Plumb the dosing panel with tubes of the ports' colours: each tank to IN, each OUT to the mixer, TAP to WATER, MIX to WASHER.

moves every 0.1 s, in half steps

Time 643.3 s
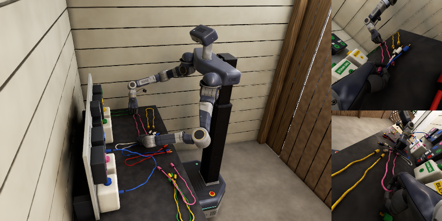C530 R446747653500600500518500402000t518545606i519561607m506545563r490543556l478542551e503689718 L471754563490596526536528411000t532422594i529389621m505460564r490462558l478462554e553691504

R501498507 L509502471
R501498507500502500500 L511502472
R501498507e498494504 L509502474
R501498507 L509502474i499507503
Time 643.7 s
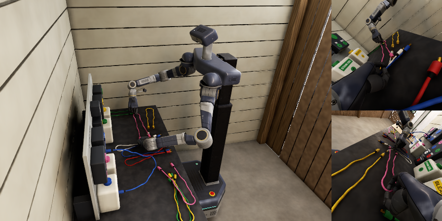C530 R445747655500600500517500401000t518545606i519561607m506545563r490543556l478542551e503688719 L473755557490596527536528411000t532422594i529389621m505460564r490462558l478462554e556691504

R501498507 L509502474
R500498506 L507502478
L505502485
R501498502 L503502492497500500500i500508502
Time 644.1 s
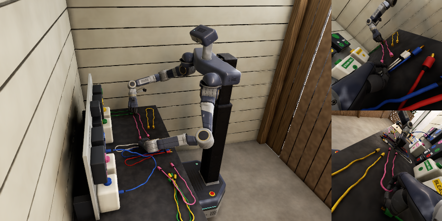C530 R445747656500600500517500401000t518545606i519561607m506545563r490543556l478542551e503688719 L474754553490596527536529411000t532422594i529389621m505460564r490462558l478462554e558692503

hold
hold
hold
L501500502i499507502e495492497
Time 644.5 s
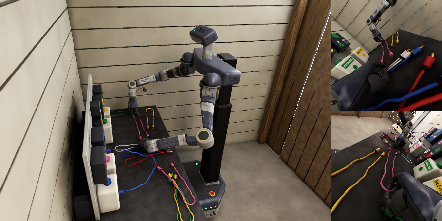C530 R445747656500600500517500401000t518545606i519561607m506545563r490543556l478542551e503688719 L474754553490596526536528411000t532422594i529391621m505460564r490462558l478462554e558691503

L501494504e493488495
L502484509
L502472509497500500500
L504456505i500497499
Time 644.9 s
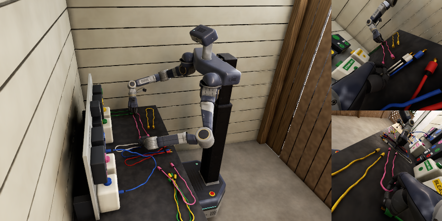C530 R445747656500600500517500401000t518545606i519561607m506545563r490543556l478542551e503688719 L474751554490596525536527411000t532422594i528397623m505460564r490462558l478462554e557689502

R503496500 L507442496i501494498
R503488497 L511430491500498500500i501494498e512462480
R503480495500502500500 L510420487502494499500e516454476
R506472492500504500500 L513412478503488497500e527452477
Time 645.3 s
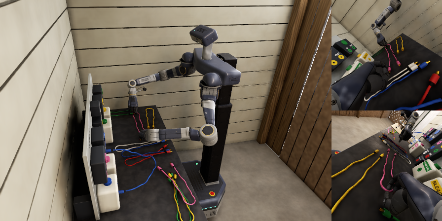C530 R445744655500600500516500401000t518545606i519561607m506545563r490543556l478542551e503687719 L475734552490596525539527412000t532422594i529391621m505460564r490462558l478462554e561681497

R508466491 L517406470503482497500i500499500e537452479
R508460488500504500500 L523406459503480497500e548454482
R510454487500506500500 L528410450505480496500e554452486
R510448484500506500500 L531416441505480496500e555454490
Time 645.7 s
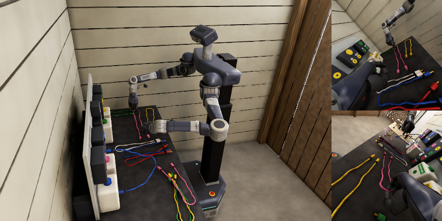C530 R447735653500600500512500401000t518545606i519561607m506545563r490543556l478542551e503684721 L480714542488596525553528420000t532422594i529390621m505460564r490462558l478462554e571670493

R509444479500506500500 L533420437505480496500e554460496
R510440475500506500500 L535422433505480496500e552462500
R512436471498506501500 L535426430505480496500e549464502
R514434470498506501500 L535430428503482497500e546468505
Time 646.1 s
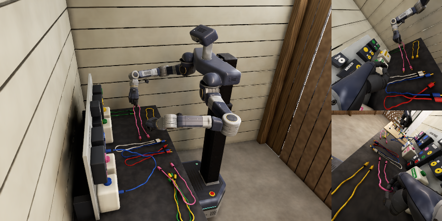C530 R449722647499600500508500400000t518545606i519561607m506545563r490543556l478542551e502679723 L487697527486595526565529430000t532422594i529390621m505460564r490462558l478462554e584661493

R512432468500506500500 L537430426503482497500e542464506
R513432466499508498500 L538430425505480496500e542468509
R514434464499510498500 L538432425505480496500e538470510
R516436463500512500500 L537436426505478496500
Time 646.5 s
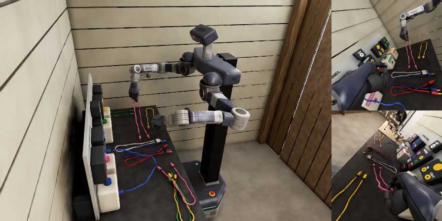C530 R451707639500600500501500400000t518545606i519561607m506545563r490543556l478542551e498672722 L496682510485595527576529441000t532422594i529390621m505460564r490462558l478462554e594654495

R517442459500512500500 L537440429506476498500e526494509
R518440456500512500500 L533444437506476498500e519506507
R519442455500514500500 L528456447506478498500e512514505
R518442453498514501500 L520470465503482497500e508508503
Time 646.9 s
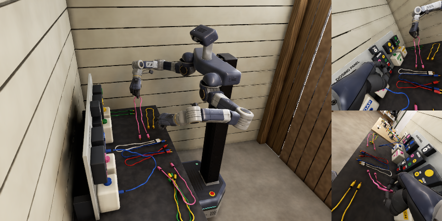C530 R455694629500600500491500400000t518545606i519561607m506545563r490543556l478542551e493664720 L502671497481594528585530457000t532422594i529390621m505460564r490462558l478462554e599654497

R518444453498514501500 L513482481502488499500e508498503
R519448452500516500500 L506490492500494500500
R520452449499520498500e474450472
R521454445499520498500
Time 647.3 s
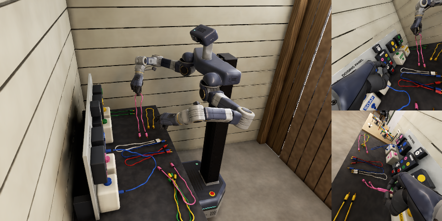C530 R459683617500600500478500403000t518545606i519561607m506545563r490543556l478542551e487654715 L503670495480594528587530461000t532422594i529390621m505460564r490462558l478462554e600654497

R523456444500520500500
R524458442498522501500
R524460442498524501500e478444453
R523464441500526500500e480440449
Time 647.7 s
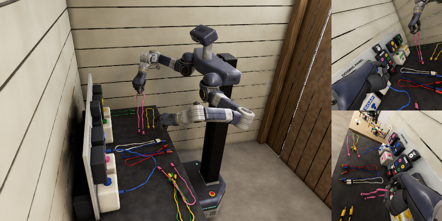C530 R464674604499600500462500408000t518544606i519561607m506545563r490543556l478542551e481643706 L503670495480594528587530461000t532422594i529390621m505460564r490462558l478462554e600654497

R523470441500528500500e482442442
R523478444497528500500e486450441
R521482448497528500500
R519484455500524500500e486476441
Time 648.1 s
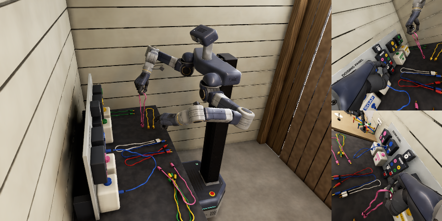C530 R468670592500600500445500416000t518544606i519561607m506545563r490543556l478542551e478631693 L503670494480594528587530461000t532422594i529390621m505460564r490462558l478462554e600654497

R516486463500520500500e486492444
R512492474498516501500e489500459
R508494485498510501500e495496475
hold
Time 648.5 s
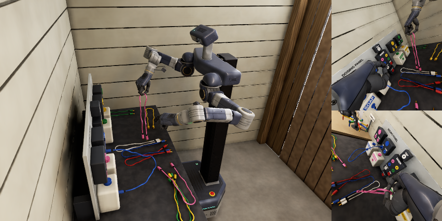C530 R470668585500600500435500424000t518544606i519561607m506545563r490543556l478542551e476629684 L503670495480594528587530461000t532422594i529390621m505460564r490462558l478462554e600654497

hold
hold
hold
hold
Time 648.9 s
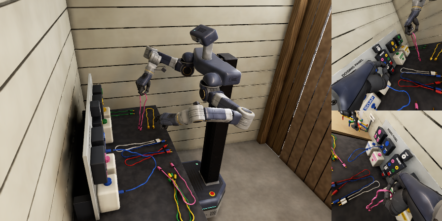C530 R470668586500600500435500424000t518544606i519561607m506545563r490543556l478542551e476629684 L503670495480594528587530461000t532422594i529390621m505460564r490462558l478462554e600654497

R504498505 L501498504
hold
hold
hold
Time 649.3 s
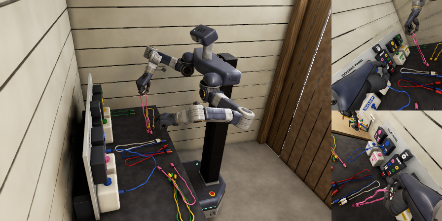C530 R470668586500600500435500424000t518544606i519561607m506545563r490543556l478542551e476629684 L503670495480594528587530461000t532422594i529390621m505460564r490462558l478462554e600654497

hold
hold
hold
hold
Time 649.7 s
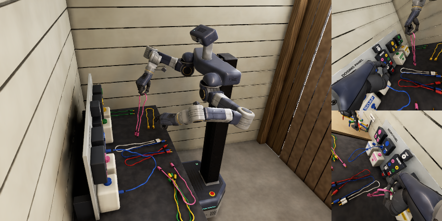C530 R470668586500600500435500424000t518544606i519561607m506545563r490543556l478542551e476629684 L503670495480594528587530461000t532422594i529390621m505460564r490462558l478462554e600654497

Re492522494
Re485544486
Re487542485
R500500503
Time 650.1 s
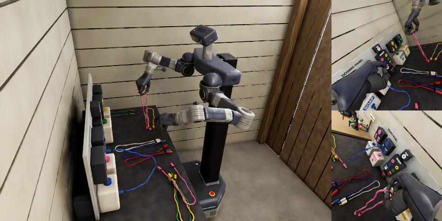C530 R470668586500600500435500424000t518544606i519561607m506545563r490543556l478542551e474636682 L503670495480594528587530461000t532422594i529390621m505460564r490462558l478462554e600654497

hold
hold
hold
B500504500
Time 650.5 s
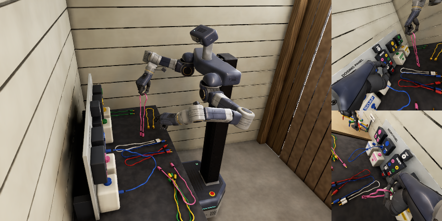C530 R470668586500600500435500424000t518544606i519561607m506545563r490543556l478542551e474636682 L503670495480594528587530461000t532422594i529390621m505460564r490462558l478462554e600654497

B500513500
B500524501
B500534501
B500542501
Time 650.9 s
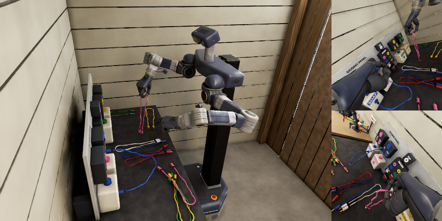C530 R472668578500600499436499424000t518544606i519561607m506545563r490543556l478542551e476636673 L505669487480594527587530461000t532422594i529390621m505460564r490462558l478462554e603654488

L505502493 B499549501
B499553502
B500556502
B500557502
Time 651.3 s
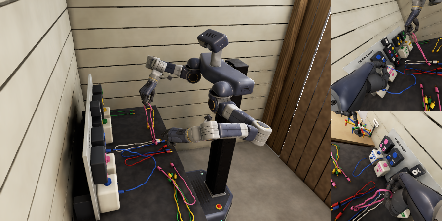C530 R479668551499600500436499423000t518544606i519561607m506545563r490543556l478542551e481636650 L512670460480594528587530461000t532422594i529390621m505460564r490462558l478462554e609654466

B500555501
B499551501
B499546501
B500539501
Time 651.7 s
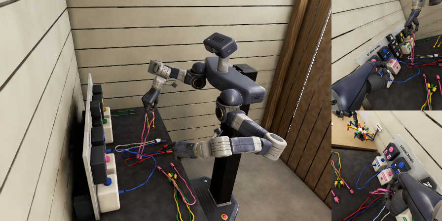C530 R485668528499600500436500423000t518544606i519561607m506545563r490543556l478542551e487636628 L518670438480594528587530462000t532422594i529390621m505460564r490462558l478462554e615654444

B500530501
B500520501
B500509500
hold
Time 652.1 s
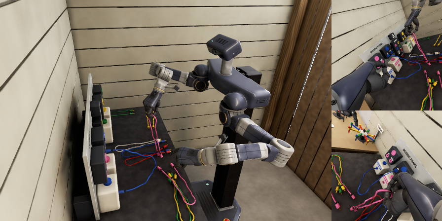C530 R487668521499600500436500423000t518544606i519561607m506545563r490543556l478542551e489637618 L520670431480594528587530462000t532422594i529390621m505460564r490462558l478462554e618654435

hold
hold
hold
hold
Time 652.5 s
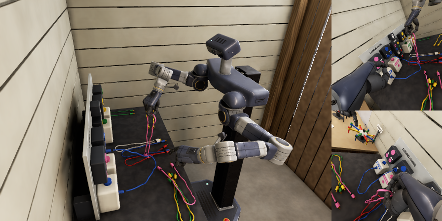C530 R486668523500600500436499423000t518544606i519561607m506545563r490543556l478542551e489636618 L520669432480594527587530462000t532422594i529390621m505460564r490462558l478462554e617654435

hold
hold
hold
hold
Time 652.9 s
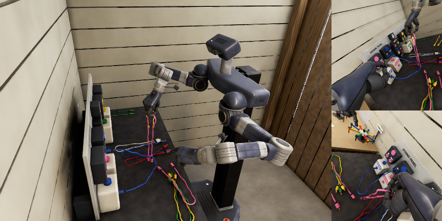C530 R486668522500600500436500423000t518544606i519561607m506545563r490543556l478542551e489636618 L520670431480594528587530462000t532422594i529390621m505460564r490462558l478462554e618654435

hold
hold
hold
hold
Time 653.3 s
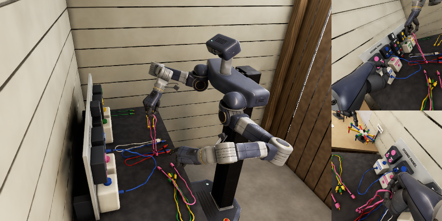C530 R486668522500600500436500423000t518544606i519561607m506545563r490543556l478542551e489636618 L520670431480594528587530462000t532422594i529390621m505460564r490462558l478462554e617654435

hold
hold
hold
hold
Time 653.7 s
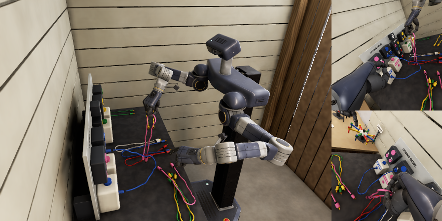C530 R486668522500600500436500423000t518544606i519561607m506545563r490543556l478542551e489636618 L520670431480594528587530462000t532422594i529390621m505460564r490462558l478462554e618654435

hold
hold
hold
hold
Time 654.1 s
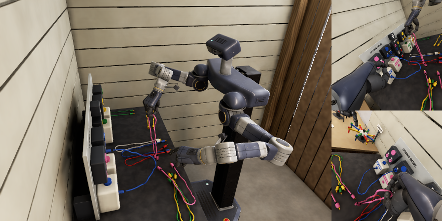C530 R486668522500600500436500423000t518544606i519561607m506545563r490543556l478542551e489636618 L520670431480594528587530462000t532422594i529390621m505460564r490462558l478462554e618654435

hold
hold
hold
hold
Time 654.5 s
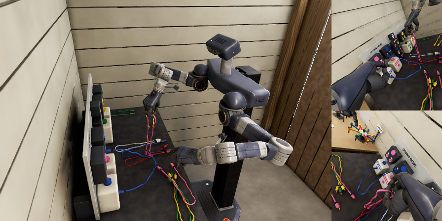C530 R486668522500600500436500423000t518544606i519561607m506545563r490543556l478542551e489636618 L520670431480594528587530462000t532422594i529390621m505460564r490462558l478462554e618654435

hold
hold
hold
hold
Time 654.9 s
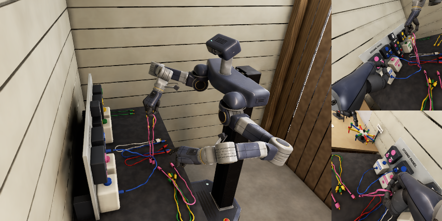C530 R486668522500600500436500423000t518544606i519561607m506545563r490543556l478542551e489636618 L520670431480594528587530462000t532422594i529390621m505460564r490462558l478462554e618654435

hold
hold
hold
hold
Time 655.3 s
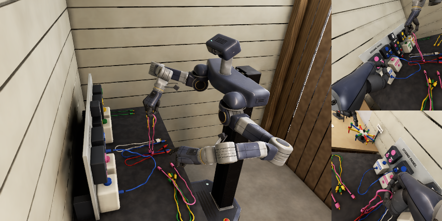C530 R486668522500600500436500423000t518544606i519561607m506545563r490543556l478542551e489636618 L520670431480594528587530462000t532422594i529390621m505460564r490462558l478462554e618654435

hold
hold
hold
hold
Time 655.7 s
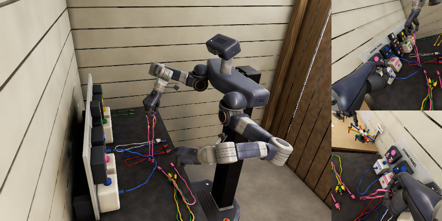C530 R486668522500600500436500423000t518544606i519561607m506545563r490543556l478542551e489636618 L520670431480594528587530462000t532422594i529390621m505460564r490462558l478462554e618654435

hold
hold
hold
hold
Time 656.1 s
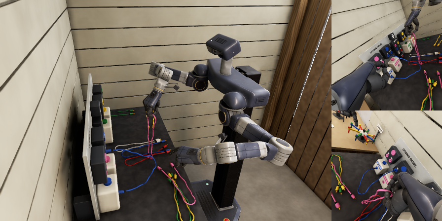C530 R486668522500600500436500423000t518544606i519561607m506545563r490543556l478542551e489636618 L520670431480594528587530462000t532422594i529390621m505460564r490462558l478462554e618654435

hold
hold
hold
hold
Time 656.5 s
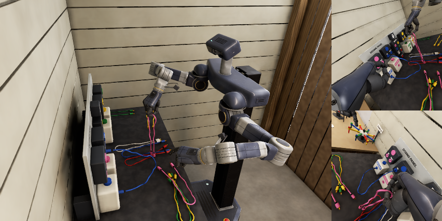C530 R486668522500600500436500423000t518544606i519561607m506545563r490543556l478542551e489636618 L520670431480594528587530462000t532422594i529390621m505460564r490462558l478462554e618654435

hold
hold
hold
hold
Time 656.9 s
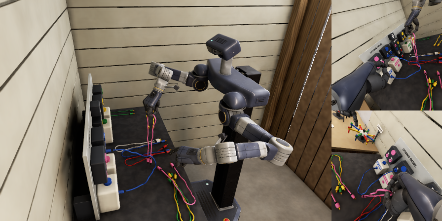C530 R486668522500600500436500423000t518544606i519561607m506545563r490543556l478542551e489636618 L520670431480594528587530462000t532422594i529390621m505460564r490462558l478462554e618654435

hold
hold
hold
hold
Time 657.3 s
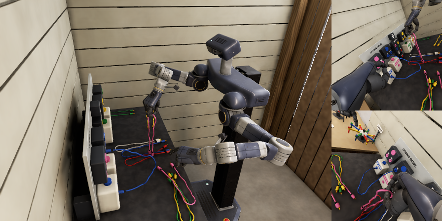C530 R486668522500600500436500423000t518544606i519561607m506545563r490543556l478542551e489636618 L520670431480594528587530462000t532422594i529390621m505460564r490462558l478462554e618654435

hold
hold
hold
hold
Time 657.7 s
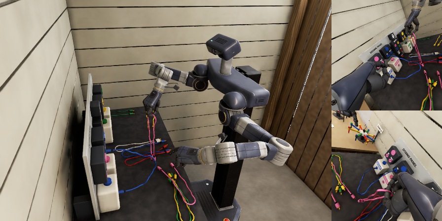C530 R486668522500600500436500423000t518544606i519561607m506545563r490543556l478542551e489636618 L520670431480594528587530462000t532422594i529390621m505460564r490462558l478462554e618654435

hold
hold
hold
hold
